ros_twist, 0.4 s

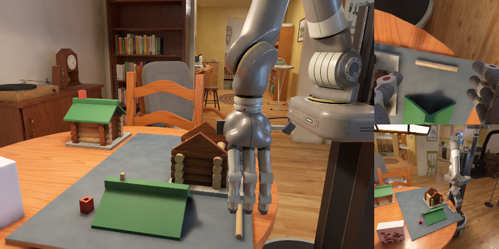R 406 288 110, 0 1 -100, 10 99 1, 127, tips 0 -76 176, 30 74 178, 0 74 179, -30 74 179. Base. Camera 566 832 404, -6 -96 -27, -100 5 2

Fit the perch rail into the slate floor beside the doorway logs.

twist: {linear: {x: -0.008, y: 0.015, z: -0.105}, angular: {x: 0.00, y: 0.00, z: 0.00}}
gripper: {position: 0.127}
thumb: {thumb_x: 0.000, thumb_y: 0.000, thumb_z: 0.000}
index: {index_x: 0.000, index_y: 0.000, index_z: 0.000}
middle: {middle_x: 0.000, middle_y: 0.000, middle_z: 0.000}
ring: {ring_x: 0.000, ring_y: 0.000, ring_z: 0.000}
cmd_vel: {linear: {x: 0.000, y: 0.000}, angular: {z: 0.000}}
